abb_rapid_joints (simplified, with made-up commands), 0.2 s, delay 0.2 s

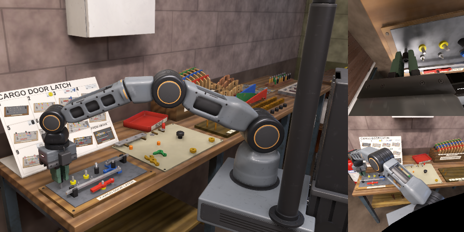R joints -30 59 53 0 67 45, 593 305 54, 1 0 -100, -26 -97 0, 14. Torso joints 510. Base. Camera -83 941 562, 40 -86 -33, -90 -43 3
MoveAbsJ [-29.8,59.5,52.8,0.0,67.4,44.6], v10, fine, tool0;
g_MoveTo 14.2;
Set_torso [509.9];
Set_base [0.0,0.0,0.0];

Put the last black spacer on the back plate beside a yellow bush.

MoveAbsJ [-29.8,59.7,52.8,0.0,67.1,44.6], v10, fine, tool0;
g_MoveTo 0.0;
